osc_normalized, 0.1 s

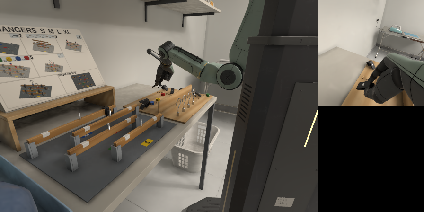R 516 369 97, 19 37 -91, 89 -45 0, 6, tips 19 39 149, 21 75 150, 8 53 78, -13 51 70. Base. Camera -544 335 346, 93 3 -36, 3 -100 2

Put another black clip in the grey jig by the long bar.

[-0.090, 0.059, 0.102, -0.050, -0.019, 0.083, 1.00, 0.001, 0.008, -0.004, 0.000, 0.000, 0.000, 0.000, 0.000, 0.000, 0.000, 0.000, 0.000, 0.000, 0.000, 0.000]
